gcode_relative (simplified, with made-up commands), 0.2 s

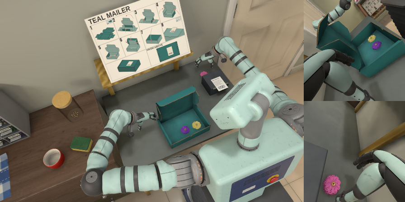R 670 -189 838, -1 0 -100, 51 86 0, 72, tips 13 -3 104, 17 81 105, 3 82 106. L 416 274 898, 2 -8 -100, -21 97 -9, 81, tips 13 10 103, 18 -88 104, 3 -89 106. Base. Camera -97 319 1876, 54 -10 -84, -35 -93 -12

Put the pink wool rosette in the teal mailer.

T1 G91 G1 X0.0 Y0.2 Z-0.6 A0.0 B0.0 C0.0 S72.4
T2 G91 G1 X-0.3 Y0.0 Z0.2
